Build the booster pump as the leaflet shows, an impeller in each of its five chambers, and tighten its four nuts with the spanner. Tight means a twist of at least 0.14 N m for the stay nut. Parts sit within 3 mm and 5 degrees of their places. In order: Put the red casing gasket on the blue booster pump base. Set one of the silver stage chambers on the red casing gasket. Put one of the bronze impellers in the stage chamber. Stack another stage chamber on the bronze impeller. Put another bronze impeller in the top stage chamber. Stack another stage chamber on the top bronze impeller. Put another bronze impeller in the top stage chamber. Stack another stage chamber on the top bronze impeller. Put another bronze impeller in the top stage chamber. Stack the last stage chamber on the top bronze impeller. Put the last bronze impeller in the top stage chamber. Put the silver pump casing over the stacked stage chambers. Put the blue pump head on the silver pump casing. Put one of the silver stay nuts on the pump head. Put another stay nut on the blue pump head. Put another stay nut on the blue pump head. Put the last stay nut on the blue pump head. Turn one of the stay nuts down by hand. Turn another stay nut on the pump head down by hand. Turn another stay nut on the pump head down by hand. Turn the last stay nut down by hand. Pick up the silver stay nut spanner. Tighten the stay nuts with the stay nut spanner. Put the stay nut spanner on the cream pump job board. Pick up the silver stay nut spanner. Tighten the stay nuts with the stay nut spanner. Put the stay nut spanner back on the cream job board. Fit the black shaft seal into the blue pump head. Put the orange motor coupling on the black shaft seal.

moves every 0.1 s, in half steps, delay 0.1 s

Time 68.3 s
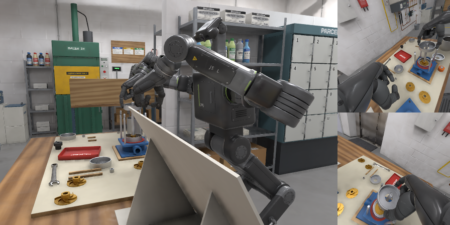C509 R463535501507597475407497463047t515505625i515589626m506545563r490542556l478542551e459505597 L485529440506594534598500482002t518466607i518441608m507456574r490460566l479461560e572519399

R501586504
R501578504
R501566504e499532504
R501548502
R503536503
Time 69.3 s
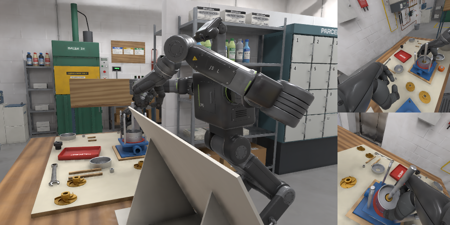C509 R463562501507597475407497463047t516505625i515589625m506545563r490543556l478542550e458520599 L485529440506594534598500482002t518466607i518441608m507456574r490460566l479461560e572519399

hold
R501500504t500505500i500495500
Rt500499500i500499500
Ri500501500
Rt500498500i500502500
Rt500498500i500502500
Rt500497500i500503500
Rt500497500i500504500m500500501r500499501l500500501
Rt499497500m500499505r500498504l500498504
Rt499497500m500499506l501497504
Rm500500506r500499507l501499503
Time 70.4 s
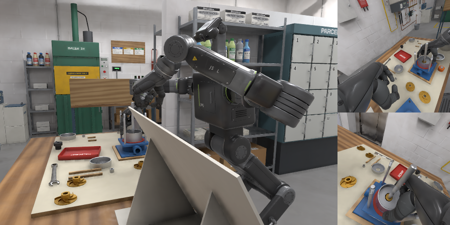C509 R463562501507597475407497463055t516500625i514595625m506545564r490542557l478542552e458520599 L485529440506594534598500482002t518466607i518441608m507456574r490460566l479461560e572519399

Rm500500506r500499505l501498503
Rm500500505r500499504l501498503
Rm500499504r500500502
Rr500500502l500500502
hold
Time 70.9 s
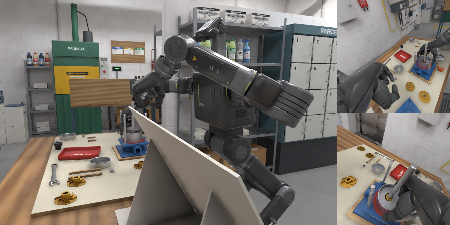C509 R463562501507597475407497463056t515498625i514595625m506543574r490540565l479538558e458520599 L485529440506594534598500482002t518466607i518441608m507456574r490460566l479461560e572519399

Li500500501
Rl500501501 Lt500503504i499495506
Lt500516514i497481516
Lt501533517i496465516
Lt500537512i498464509
Lt499528504i500473500
Lt497516499
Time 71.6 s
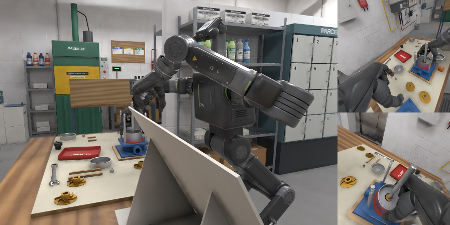C509 R463562501507597475407497463056t515498625i514595625m506543574r490540566l478539559e458520599 L485529440506594534598500482048t518495624i514407626m507456575r490460566l479461560e572519399

Lt497508499
hold
hold
R503484501 L498504511498496501500t500494501i500502501
R501466502 L493516522498492501500t500488501i500508502
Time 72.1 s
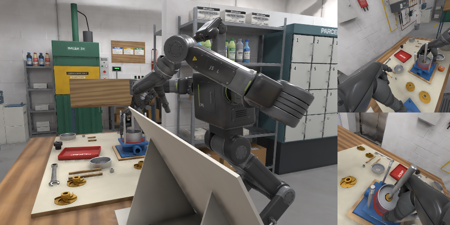C509 R463562501507597475407498463056t515498625i514595625m506543574r490540566l478539559e458520599 L485529440506594534598500483071t515512623i515394624m507456575r490460566l479461560e572519399

R501438502 L489536529498482501500t500485501i500511502
R499416504500496500500 L488552532498474501500t500487500i500512500
R496396514500490500500e506442517 L490564531498468501500t500488500
R492390531497484499500e513446542 L490568531496464501500t500487500i500502498
R481398555497480497500e520462576 L492570531496460501500t500486500i500505499
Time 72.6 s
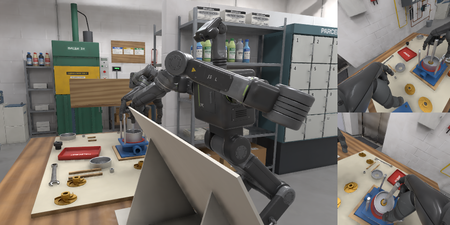C509 R462542503509597475409497458056t515498625i514595625m506543574r490540566l478539559e459509602 L481543447498594533600500505041t515490624i515410625m507456575r490460566l479461560e574522399

R471418580497478497500e529484600 L492570531496460501500t500488500i500511500
R463440600496474495500 L490570531496460501500t500491500i500513500
R460462610496472495500 L489568529496462501500t500494500i500512500
R458480615496472495500 L489568527496464501500t500499500i500511500
R459490617496472495500 L490564527497468499500t500498500i500505500
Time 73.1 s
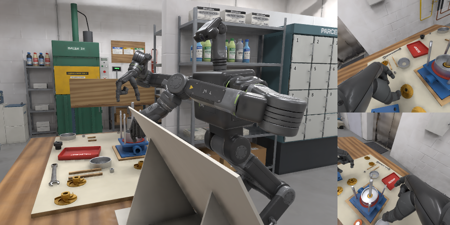C509 R455529524517595475419499442056t515498625i514595625m506543574r490540566l478539559e466509622 L478558453489595528594501534021t515476625i515425625m507456575r490460566l479461560e570526400

R461498616497474497500 L492550524498476501500i500505500
R460502614497476497500 L495536517498484501500t500497499m500500499
R463502604499478496500e553512560 L499518509t500499500i500502500m499500500
R467502592499482496500 Lt500497499i500503499m500500499
R478500569499488498500 Lt500501500i500501500m500500501
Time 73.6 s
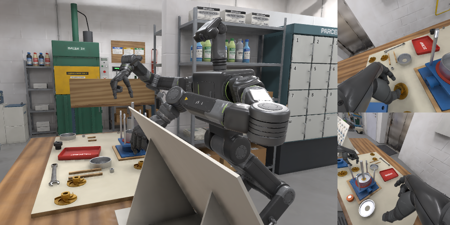C509 R445529551525594477432500427056t515498625i514595625m506543574r490540566l478539559e481515643 L477568457485596525588502547016t515474624i515431625m506456574r490460566l479461560e563532401

R486502545500492500500
R493500522 Li500499501
hold
hold
hold
hold
